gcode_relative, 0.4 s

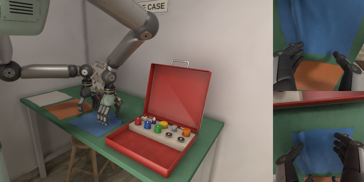R 417 -91 47, 0 -1 -100, -100 0 0, 85, tips 0 -52 145, 23 51 147, 0 51 147, -23 51 147. L 415 91 50, 1 0 -100, -100 1 -1, 84, tips 0 52 145, 23 -49 146, 0 -49 147, -23 -49 146. Base. Camera -170 -696 481, 76 56 -31, 60 -80 2

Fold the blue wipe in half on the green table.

T1 G91 G1 X1.0 Y-1.5 Z-19.1 A0.0 B0.0 C0.0 S79.2
T1 M100 (thumb) 0.0 2.3 0.0
T1 M100 (index) 0.0 -3.0 -0.1
T1 M100 (middle) 0.0 -3.1 -0.1
T1 M100 (ring) 0.0 -3.0 -0.1
T2 G91 G1 X2.3 Y1.0 Z-20.5 A0.0 B0.0 C0.0 S79.1
T2 M100 (thumb) 0.0 -0.1 0.0
T2 M100 (index) 0.0 0.5 0.0
T2 M100 (middle) 0.0 0.6 0.0
T2 M100 (ring) 0.0 -0.5 1.0
